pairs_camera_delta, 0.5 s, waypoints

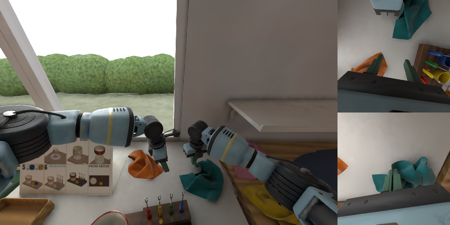R 133 261 603, 1 88 48, 95 -15 27, 2. L -14 228 512, 24 84 48, 11 47 -88, 58. Base. Head 0 29. Camera 577, 0 -88 -48

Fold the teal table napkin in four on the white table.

R: position x=+14 y=-17 z=-2 rotation rx=+0.0 ry=+17.1 rz=+9.3 grip=-2 | L: position x=+30 y=+22 z=+17 rotation rx=+0.1 ry=+0.0 rz=-0.1 | base forward=+0 left=+0 turn_left=+0.0 | head pan=-0.1 tilt=+0.1
